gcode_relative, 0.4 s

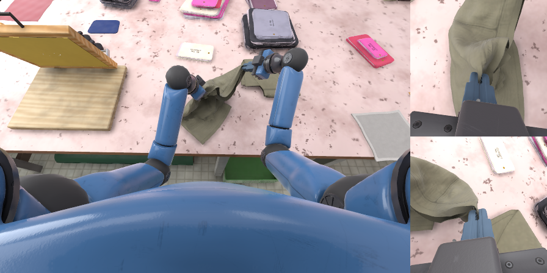R 658 -179 221, 57 48 -67, 82 -33 46, 3. L 561 16 174, 44 -30 -85, -75 -65 -16, 4. Base. Head 0 66. Camera 90 0 764, 41 0 -91, 0 -100 0

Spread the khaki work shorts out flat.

T1 G91 G1 X-41.0 Y7.4 Z26.6 A0.0 B0.5 C0.2 S1.5
T2 G91 G1 X-13.1 Y43.6 Z41.1 A3.3 B-7.2 C-10.6 S5.5
